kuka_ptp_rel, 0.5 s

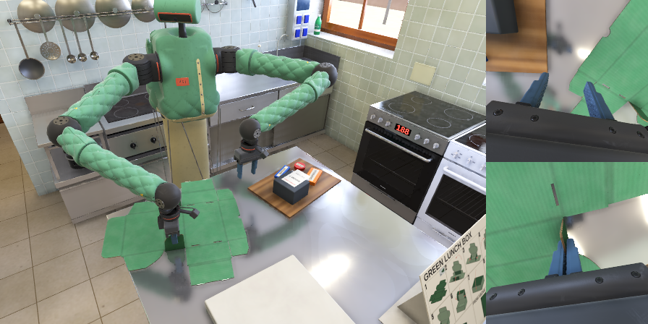R joints 82 41 -94 82 84 -80 -39, 902 -272 56, 0 0 -100, 99 -16 0, 2. L joints 94 38 -103 110 89 -75 -97, 723 83 138, 1 -6 -100, 20 -98 6, 60. Torso joints 763. Base. Camera 1715 -339 938, -76 31 -57, 37 93 1

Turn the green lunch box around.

R: PTP_REL {A1 0.70, A2 -3.44, A3 -1.28, A4 1.14, A5 0.22, A6 0.41, A7 -25.55}
R: GRIP(0.0)
